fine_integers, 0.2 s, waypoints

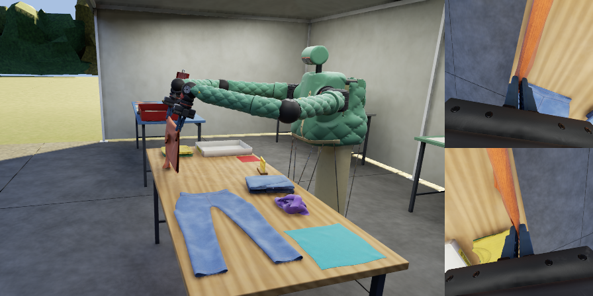R 1024 -145 307, 31 0 -95, 95 0 31, 4. L 1028 237 307, 31 0 -95, -95 0 -31, 4. Base. Camera 1311 1872 644, -30 -92 -25, -95 30 3
102425,-14455,30672,20492,20586,3204,438,102789,23693,30666,-20514,20555,-3189,426,0,0,0

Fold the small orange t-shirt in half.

100167,-14692,29131,20419,20516,3307,569,100452,23549,29208,-20452,20470,-3436,0,1,-1,1
